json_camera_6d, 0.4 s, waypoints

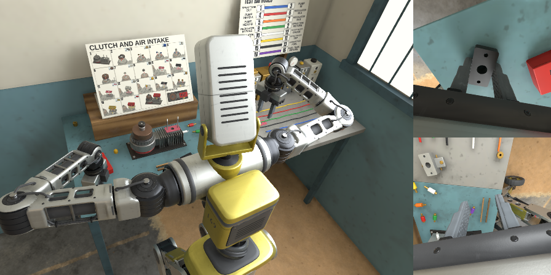R 241 -105 1197, -10 72 68, 70 54 -47, 42. L -401 197 1078, -10 72 68, 10 -68 73, 33. Base. Camera 1696, 10 -72 -68
{"right": {"position": [0.241, -0.105, 1.197], "rotation": [0.709, -0.429, 0.559, 0.698, 0.542, -0.469], "gripper": 0.042}, "left": {"position": [-0.401, 0.197, 1.078], "rotation": [-0.990, -0.139, 0.002, 0.096, -0.677, 0.730], "gripper": 0.033}, "base": [0.000, 0.000, 0.000]}

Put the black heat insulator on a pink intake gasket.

{"right": {"position": [0.241, -0.105, 1.197], "rotation": [0.709, -0.429, 0.559, 0.698, 0.542, -0.469], "gripper": 0.042}, "left": {"position": [-0.386, 0.177, 1.070], "rotation": [-0.992, -0.127, -0.011, 0.079, -0.679, 0.730], "gripper": 0.000}, "base": [0.000, 0.000, 0.000]}
